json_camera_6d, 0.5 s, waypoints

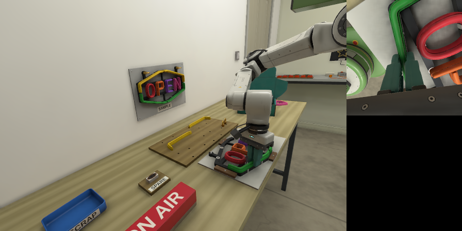R 296 166 585, 10 94 33, -49 -24 84, 11. Base. Camera 396, -9 -94 -33
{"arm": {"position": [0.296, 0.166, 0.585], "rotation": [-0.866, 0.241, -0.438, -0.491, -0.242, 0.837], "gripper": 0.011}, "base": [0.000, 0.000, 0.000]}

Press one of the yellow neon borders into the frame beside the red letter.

{"arm": {"position": [0.296, 0.164, 0.584], "rotation": [-0.866, 0.241, -0.439, -0.491, -0.241, 0.837], "gripper": 0.026}, "base": [0.000, 0.000, 0.000]}
